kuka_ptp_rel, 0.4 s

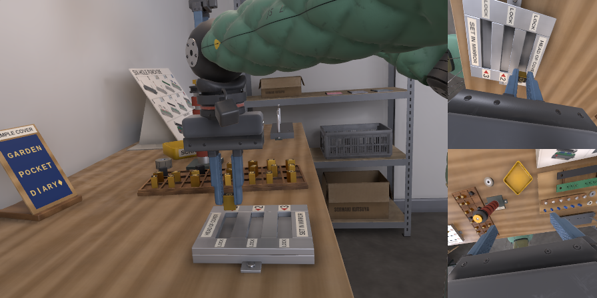R joints 129 42 -105 92 -62 100 -131, 766 -230 330, 0 0 -100, 0 -100 0, 110. L joints 116 62 -112 118 101 -86 -40, 668 323 54, 0 0 -100, 100 -6 0, 17. Torso joints 480. Camera 610 861 234, 11 -97 -20, -99 -10 -7

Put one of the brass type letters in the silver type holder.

L: PTP_REL {A1 -0.41, A2 -0.02, A3 -0.07, A4 0.17, A5 -0.37, A6 0.34, A7 0.20}
L: GRIP(0.0)
